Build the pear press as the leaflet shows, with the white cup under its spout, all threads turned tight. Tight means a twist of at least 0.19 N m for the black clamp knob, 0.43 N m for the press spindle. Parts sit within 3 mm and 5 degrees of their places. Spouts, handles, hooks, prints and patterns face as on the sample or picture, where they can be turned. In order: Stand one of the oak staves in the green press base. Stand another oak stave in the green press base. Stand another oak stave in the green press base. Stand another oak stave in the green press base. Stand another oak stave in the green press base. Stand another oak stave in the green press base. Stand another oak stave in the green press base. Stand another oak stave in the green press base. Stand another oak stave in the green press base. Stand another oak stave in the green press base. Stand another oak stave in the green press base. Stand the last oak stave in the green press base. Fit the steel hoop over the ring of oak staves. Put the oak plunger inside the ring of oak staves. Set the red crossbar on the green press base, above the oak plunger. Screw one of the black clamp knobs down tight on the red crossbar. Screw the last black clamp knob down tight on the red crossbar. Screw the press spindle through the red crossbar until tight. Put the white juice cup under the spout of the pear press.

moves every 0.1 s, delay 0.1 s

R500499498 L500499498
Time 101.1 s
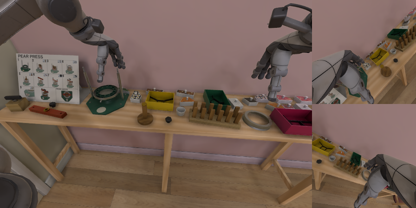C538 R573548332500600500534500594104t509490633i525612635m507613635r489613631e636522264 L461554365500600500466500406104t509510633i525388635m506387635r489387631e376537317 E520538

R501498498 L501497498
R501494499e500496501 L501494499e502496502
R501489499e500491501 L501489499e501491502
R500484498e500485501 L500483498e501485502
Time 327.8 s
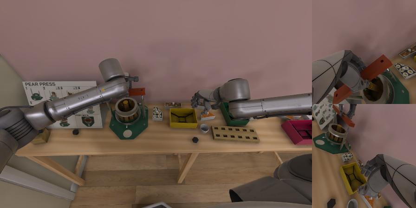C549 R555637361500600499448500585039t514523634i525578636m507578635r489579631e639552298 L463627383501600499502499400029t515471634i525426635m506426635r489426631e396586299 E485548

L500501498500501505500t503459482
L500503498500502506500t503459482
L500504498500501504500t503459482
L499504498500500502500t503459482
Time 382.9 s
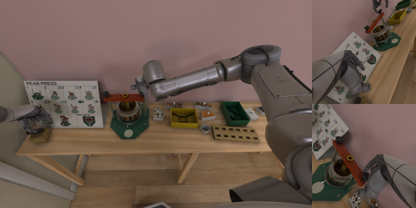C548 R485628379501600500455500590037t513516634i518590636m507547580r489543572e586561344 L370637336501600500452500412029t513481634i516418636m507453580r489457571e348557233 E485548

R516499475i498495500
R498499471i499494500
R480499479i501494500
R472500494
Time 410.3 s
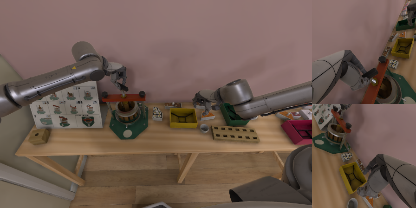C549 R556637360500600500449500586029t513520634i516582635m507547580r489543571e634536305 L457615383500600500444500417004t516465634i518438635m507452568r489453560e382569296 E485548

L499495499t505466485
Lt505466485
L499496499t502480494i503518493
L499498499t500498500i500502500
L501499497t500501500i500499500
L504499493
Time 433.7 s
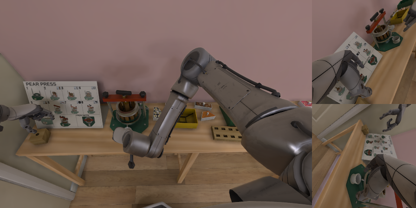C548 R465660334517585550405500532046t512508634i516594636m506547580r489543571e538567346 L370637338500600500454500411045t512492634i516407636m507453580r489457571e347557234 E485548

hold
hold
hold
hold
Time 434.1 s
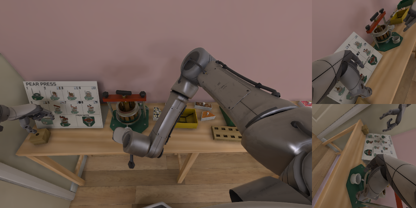C548 R465660334517585550405500532046t512508634i516594636m506547580r489543571e538567346 L370637338500600500454500411045t512492634i516407636m507453580r489457571e347557234 E485548

done
